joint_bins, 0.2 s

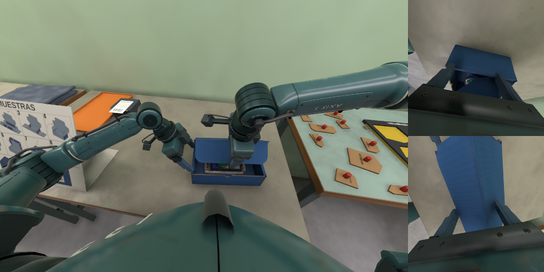R joints 105 30 -102 125 -98 80 4, 378 -67 159, 28 1 -96, 96 4 28, 82. L joints 51 42 -58 116 78 -79 -25, 397 72 87, 2 -48 -88, 100 4 0, 94. Torso joints 367. Base. Head 4 46. Camera 106 6 497, 69 5 -72, 7 -100 0

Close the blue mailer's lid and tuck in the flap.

128 126 119 146 92 128 154 167 128 128 128 128 128 128 128 217 128 128 128 128 128 128
